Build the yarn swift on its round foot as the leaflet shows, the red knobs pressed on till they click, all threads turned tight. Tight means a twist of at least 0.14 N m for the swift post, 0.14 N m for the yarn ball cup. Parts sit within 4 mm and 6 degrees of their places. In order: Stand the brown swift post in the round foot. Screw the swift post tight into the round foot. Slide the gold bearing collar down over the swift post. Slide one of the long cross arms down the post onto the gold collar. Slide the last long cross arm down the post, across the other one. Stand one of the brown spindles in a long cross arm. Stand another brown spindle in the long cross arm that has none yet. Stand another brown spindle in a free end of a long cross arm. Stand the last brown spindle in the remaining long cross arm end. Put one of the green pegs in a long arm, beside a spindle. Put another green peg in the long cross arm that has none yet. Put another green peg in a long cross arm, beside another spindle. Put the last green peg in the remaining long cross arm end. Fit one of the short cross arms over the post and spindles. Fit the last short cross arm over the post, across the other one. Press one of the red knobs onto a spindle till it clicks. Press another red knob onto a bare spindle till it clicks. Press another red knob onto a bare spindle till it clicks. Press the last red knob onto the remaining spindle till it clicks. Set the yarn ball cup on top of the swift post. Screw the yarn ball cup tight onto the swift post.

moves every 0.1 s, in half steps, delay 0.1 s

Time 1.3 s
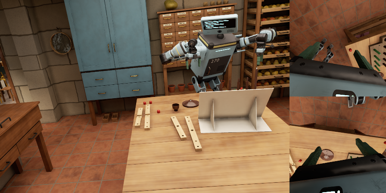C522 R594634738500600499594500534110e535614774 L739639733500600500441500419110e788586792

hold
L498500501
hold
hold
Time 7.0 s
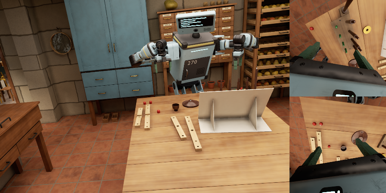C522 R524623693500600500595500530110e467602731 L669628681500600500438500421110e720593736

E589500
E553500
hold
hold
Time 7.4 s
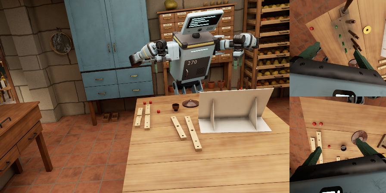C522 R524622693500600500595500530110e467602731 L669628681500600500438500421110e720593736

hold
hold
hold
hold
L517496486500492500460e501486502
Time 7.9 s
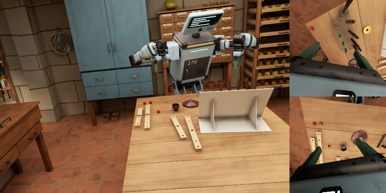C522 R524623693500600500595500530110e467602731 L669628681500600500438500421110e720593736

L535492469499480502460e504474507
L557488450499470502460e498478501
L571484438499462502460e491486495
L577482438500458500463
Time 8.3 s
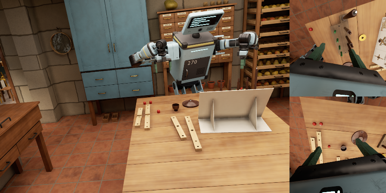C522 R524622693500600499595500530110e467602731 L678626673499600500453500412071e720590737

L576482442500460500500
L564486455499468498500
L549490469499476498500
L526494483501486498500
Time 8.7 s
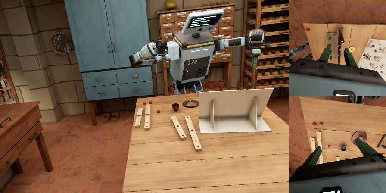C522 R524623693500600500595500530110e467602731 L693623662499600500478500402042e716587734

L508498494
hold
hold
L502522492
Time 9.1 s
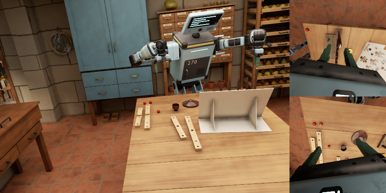C522 R524623693500600500595500530110e467602731 L695622660500600500482500402042e715586733

L502544486498500499500
L501558490
L501560496
L500560500
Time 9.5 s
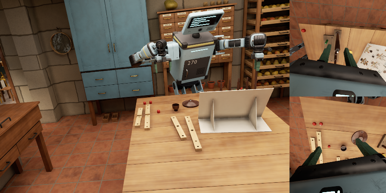C522 R524623693500600500595500530110e467602731 L696632658500600500482500402042e715590732

L499550502500500500460
L500530500500500500460
L500510500500500500464
hold
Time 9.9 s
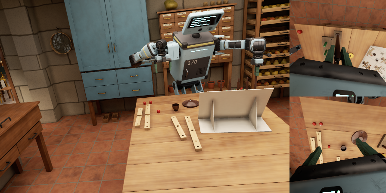C522 R524622693500600500595500530110e467602731 L696641658500600500482500402016e716595733

hold
hold
R502502499500494500500 L500496500
R509506490501468502500 L500480500
R518510481504438507500 L500462500
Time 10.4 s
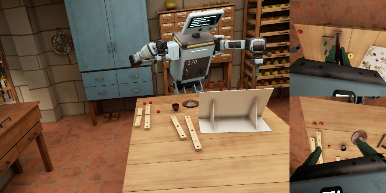C522 R525623693500600500595500531110e467601731 L696640659500600500482500402015e716595733

R521514479504422507500 L500452500
R517520480505416506500 L498448506500502500500
R509526484507414504500 L489438524496510499500
R500528492507412504500 L477430547495518496500
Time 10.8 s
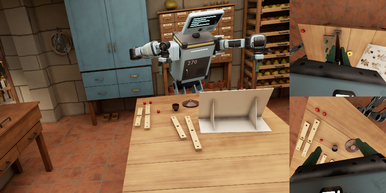C522 R529626688494600502565502576110e469587730 L696631659500600500482500402015e716591733

R501528496506412500500 L468430563495522496500e534456540
R502528499505412497500 L458438571496526499500e531456541
R503530503504412493500 L448452576498528501500e529458542
R506532508501414490500 L438468579499530502500e524466537
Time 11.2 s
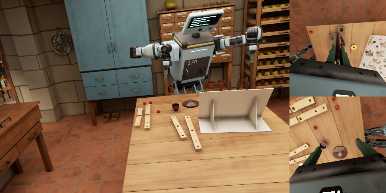C522 R529632687492600502504498600110e469586728 L689616671502600495466496406015e722582740

R506532514499416489500 L431476583501530502500e516474530
R504530516501424490500 L426486584503532503500e511488518
R501518511500454494500 L427490582506534502500e500488506
R501504502499484498500 L430492579509532498500
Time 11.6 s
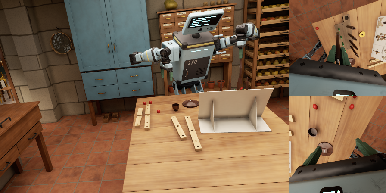C522 R530639690499600500445499584110e467600731 L675611689500600494446495416015e726577747

L445498565509526498500
L459496546506520500500
L478500525
hold
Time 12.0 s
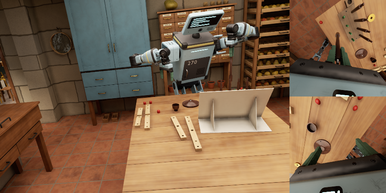C522 R530640690500600500439501579110e467603731 L663609703500600499430499429015e725575746

L500500500500502500500
hold
hold
hold
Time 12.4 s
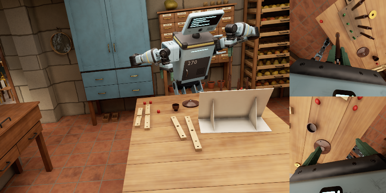C522 R530640690500600500439500580110e467602731 L662609704500600499429500430015e724575746

B499498499
B499494496
B498489492
B497485490
B496481487
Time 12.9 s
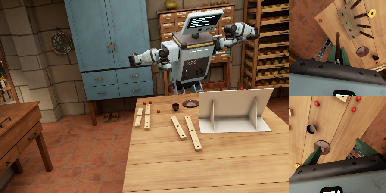C522 R527639691500600500440500580110e464602732 L659610703500600499428499431015e721575744

B495477485
B494473482
B494470480
B493468478
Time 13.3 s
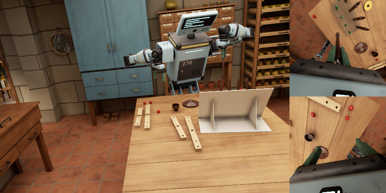C522 R512639693500600500444500583110e451602738 L645610700500600499425500434015e709575738

B493466477
B492464476
B492463476
B492463475
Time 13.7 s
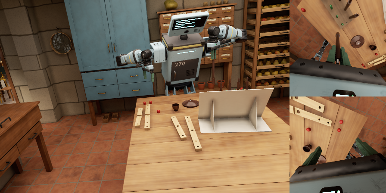C522 R490640699500600500450500587110e433603747 L623610696500600500420500440015e690575729

B492463475
B492463475
B492464476
B492466477
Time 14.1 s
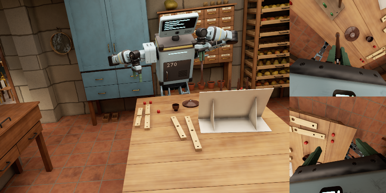C522 R467640706500600500457500590110e413603759 L599610694500600500416500446015e668575722

B493468478
B494471480
B494474482
B495477484
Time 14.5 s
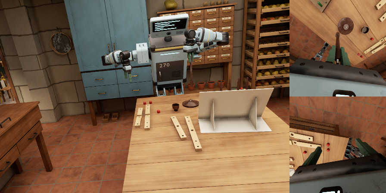C522 R447640715500600500463501593110e397603771 L577609693500600499412500452015e649575716

B496480487
R502500500 B497484490
B498489493
B499494495
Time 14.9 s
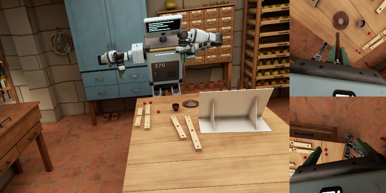C522 R434640720500600500467501594110e387603779 L564609693500600499411500455015e637575714

hold
hold
hold
hold
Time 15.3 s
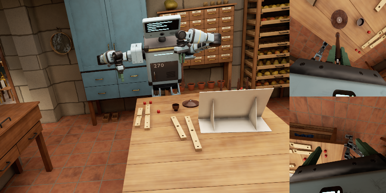C522 R433640721500600500467500595110e385602780 L562610693500600499410500456015e634575713

hold
L508510488500488500500
L515524474500472500500
L525538457500458500500
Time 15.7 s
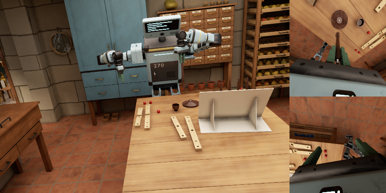C522 R432640721500600500467500595110e385602780 L562610692500600499412500453015e635575713

L531544447500448500500
L533548441500442500500
L531548443500442500500
L525540455500454500500
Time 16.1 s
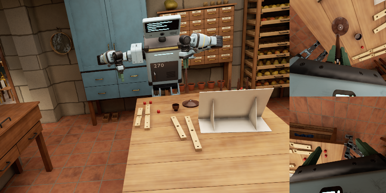C522 R433640721500600500467500595110e385602780 L569620682500600500435500424015e638580713

L519528468500466500500e506506502
L512514482500482500500
hold
hold
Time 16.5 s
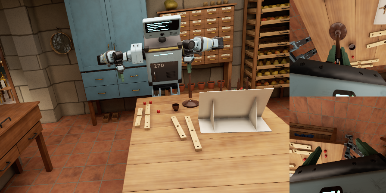C522 R433640721500600500467500595110e385603780 L573626674500600500457500410015e639582713

hold
L500510502
L500520502498500498500
L502522500
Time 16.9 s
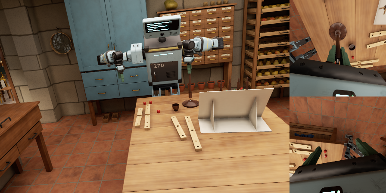C522 R432640721500600500467500595110e385603780 L573628674500600500457500410015e639583713

L500514500500500500500
L500512500
L500512500
L500514500
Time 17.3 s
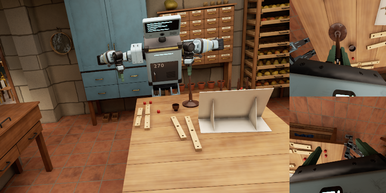C522 R432640721500600500467500595110e385603780 L573631674500600500457500409015e639584713

L500512500
L500508500
hold
hold
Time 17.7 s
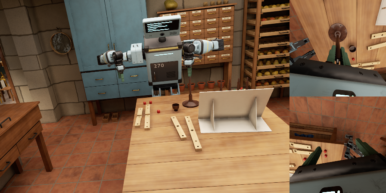C522 R433640721500600500467500595110e385603780 L573633674501600500458500409015e640585713

L498504500500546500500
L498504500500590500500
L498504500500608500500e502508500
L498504500500610500500
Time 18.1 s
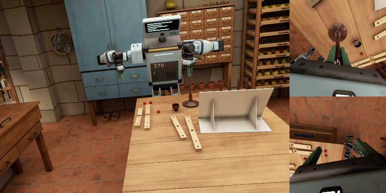C522 R433640721500600500467500595110e385603780 L573633674500600499424500435015e640587713

L498504500500610500500
L500504502500610500500
L500504502500608500500e502506500
L500504502500610500500
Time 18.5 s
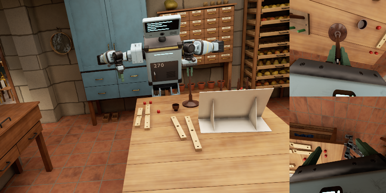C522 R432640721500600500467500595110e385602780 L573633674500600499401500512015e640589713

L500504502500610500500
L500504502500602500500
L500504502500564500500
hold
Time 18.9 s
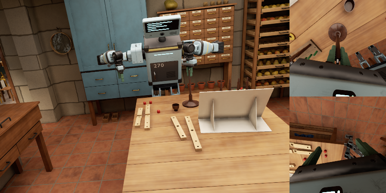C522 R432640721500600500467500595110e385602780 L573633674500600499436500577015e640590712

L502502502500504500500
hold
hold
L502504500500500500513
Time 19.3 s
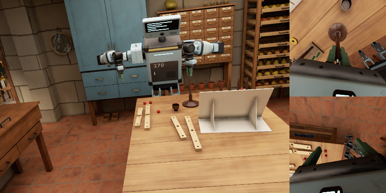C522 R432640721500600500467500595110e385602780 L573633674500600499440500580015e640591712

hold
L500502500
hold
L498498500500490500500e502494502
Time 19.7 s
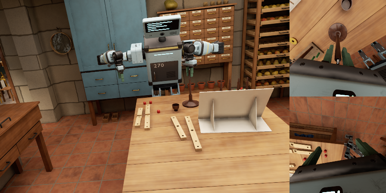C522 R433640721500600500467500595110e385602780 L573633674500600499440500580028e640591712

L498496500500450500500e500488502
L498496500500406500500
L498496500500386500500
L500500500500382500500e498490500
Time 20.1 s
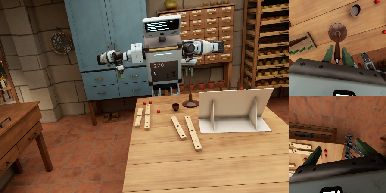C522 R433640721500600500467500595110e385602780 L573633674500600499410500543028e640589712

L500500500500382500500
L500500500500382502500
L500498500500382502500e502488504
L502500500500382500500
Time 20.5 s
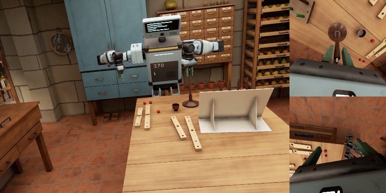C522 R432640721500600500467500595110e385603780 L572633674500600499410500457028e639588713

L500500500500382500500
L500500500500384500500e496488500
L500500500500384500500
L500500500500382500500
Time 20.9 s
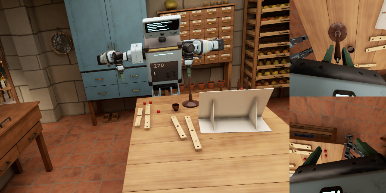C522 R432640721500600500467500595110e385603780 L573633674501600499476500403028e639585713

L500500500500382500500e498486502
L500500500500382500500
L500500500500382500500
L500500500500382500500
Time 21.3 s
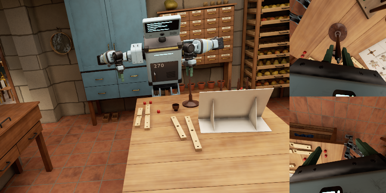C522 R432640721500600500467500595110e385603780 L573633674501600500560500420028e639582714

L500500500500382500500e498484502
L500500500500382500500
L500498500500384500500
L500500500500382500500
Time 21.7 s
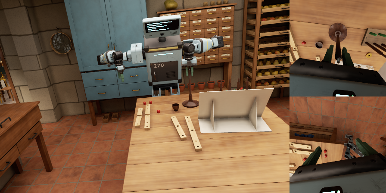C522 R432640721500600500467500595110e385602780 L573633674500600500600500496028e639580714

L500500500500382500500e498480506
L500500500500382500500
L498500500500382500500
L498500500500390500472
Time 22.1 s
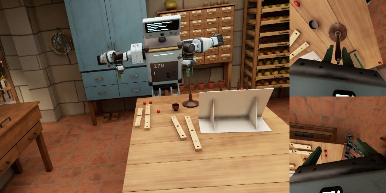C522 R432640721500600500467500595110e385603780 L573633674500600500566500575028e639577715

L500500500500432500500
hold
hold
L500500498500508500500
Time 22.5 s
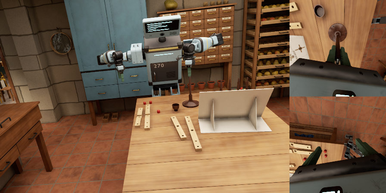C522 R433640721500600500467500595110e385603780 L573633674500600500530500595015e639575716

L500500500500550500500
L500500498500594500500e502508498
L500500498500614500500
L500500498500618500500
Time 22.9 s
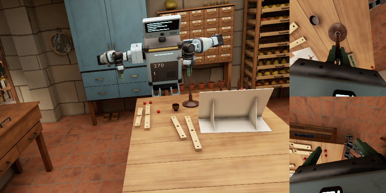C522 R433639721500600500467500595110e385603780 L573633675500600500570500571015e639576715

L500500498500620500500
L498500498500618500500e500512496
L498500496500618500500
L498500496500620500500
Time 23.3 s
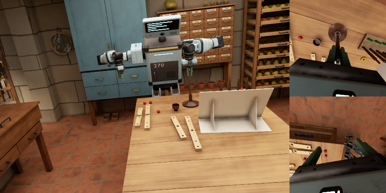C522 R433640721500600500467500595110e385602780 L573633675500600500600500491015e639580714

L498500496500620500500e502510498
L496500496500618500500
L496500498500618500500
L496500498500620500500e500508498
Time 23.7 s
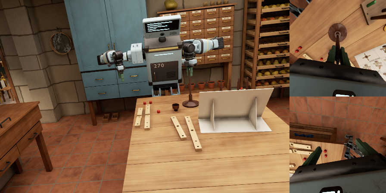C522 R433640721500600500467500595110e385603780 L573633675501600500555500416015e639582714

L496500498500618500500
L494500498500618500500
L494500498500620502500
L494500500500620502500e500508498
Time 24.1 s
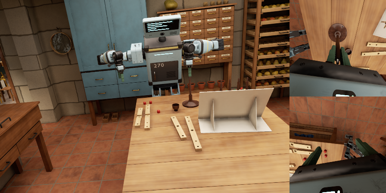C522 R433640721500600500467500595110e385602780 L573633674501600500470500405015e640585713

L494500500500620502500
L496500500500618500500
L496500502500618500500
L496500502500618500500e498504498
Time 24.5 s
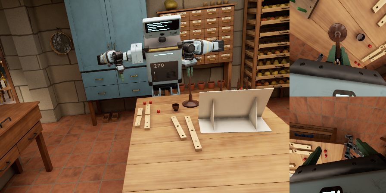C522 R433640721500600500467500595110e385602780 L573633674500600499407500464015e640587713

L496500502500618500500
L498500502500612500500
L498500502500570500500
hold
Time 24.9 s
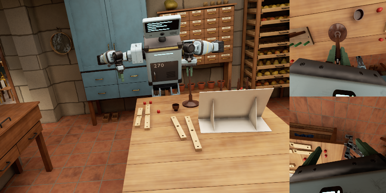C522 R433640721500600500467500595110e385602780 L573633674500600499410500544015e640589712

L498500502500504500500
hold
L500500502500500500513
hold
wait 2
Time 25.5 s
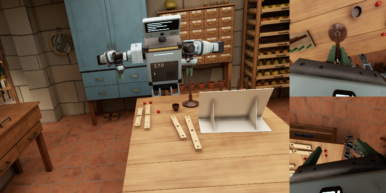C522 R432640721500600500467500595110e385602780 L573633674500600499412500548015e640589712

hold
hold
hold
hold
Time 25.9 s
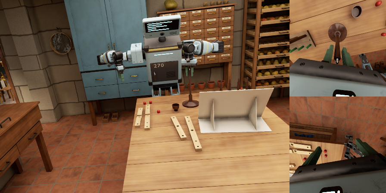C522 R432640721500600500467500595110e385602780 L573633674500600499412500548028e640589712

L500500500500492500500
L500500500500454500500
L500500500500414500500e500488502
L500500500500394500500
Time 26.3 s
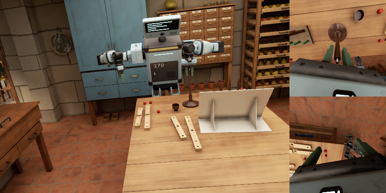C522 R433640721500600500467500595110e385602780 L573633674500600499403500526028e640589712

L500500500500392500500
L500500500500392502500
L500500500500390502500e500490502
L500500500500390500500
